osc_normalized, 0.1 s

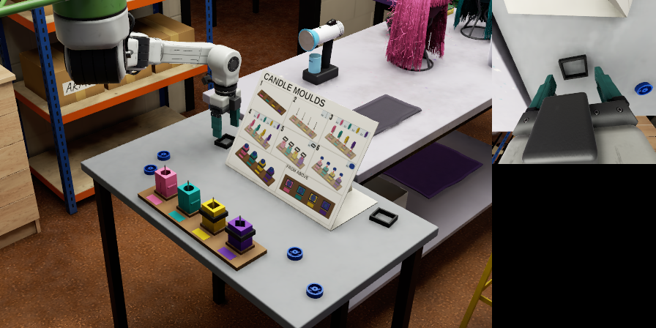R 874 242 915, 0 0 -100, -98 -20 0, 77. Base. Camera -291 -1131 1944, 57 62 -54, 74 -67 0

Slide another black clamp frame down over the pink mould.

[-0.001, -0.001, -0.023, 0.000, 0.000, 0.000, -0.63, 0.000, 0.000, 0.000]
